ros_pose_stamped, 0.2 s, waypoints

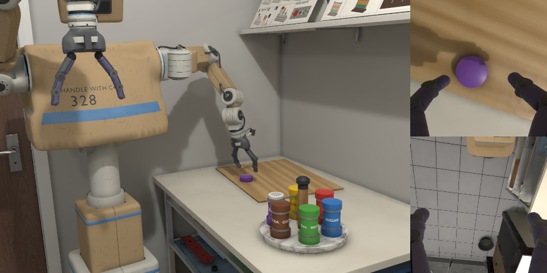R 393 -113 468, 0 0 -100, 0 100 0, 126, tips 0 -74 146, 0 74 147. L -60 606 72, -6 30 -95, 98 20 0, 77, tips 0 47 146, 0 -46 147. Base. Camera 1365 -340 568, -86 46 -21, 48 88 -4
right_pose: {position: {x: 0.3929, y: -0.1133, z: 0.4683}, orientation: {x: 0.000, y: -1.000, z: 0.001, w: 0.001}}
right_gripper: {position: 0.1261}
right_thumb: {thumb_x: 0.0000, thumb_y: -0.0744, thumb_z: 0.1461}
right_index: {index_x: 0.0000, index_y: 0.0736, index_z: 0.1467}
left_pose: {position: {x: -0.0604, y: 0.6065, z: 0.0718}, orientation: {x: -0.626, y: -0.764, z: -0.097, w: 0.119}}
left_gripper: {position: 0.0771}
left_thumb: {thumb_x: 0.0000, thumb_y: 0.0473, thumb_z: 0.1458}
left_index: {index_x: 0.0000, index_y: -0.0464, index_z: 0.1469}
base: {forward: 0.0000, left: 0.0000, turn_left: 0.000}

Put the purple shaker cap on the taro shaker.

right_pose: {position: {x: 0.3933, y: -0.1131, z: 0.4684}, orientation: {x: 0.000, y: -1.000, z: 0.001, w: 0.000}}
left_pose: {position: {x: -0.0731, y: 0.6094, z: 0.0632}, orientation: {x: -0.617, y: -0.773, z: -0.090, w: 0.119}}
left_gripper: {position: 0.0774}
left_thumb: {thumb_x: 0.0000, thumb_y: 0.0471, thumb_z: 0.1458}
base: {forward: 0.0000, left: 0.0001, turn_left: 0.000}
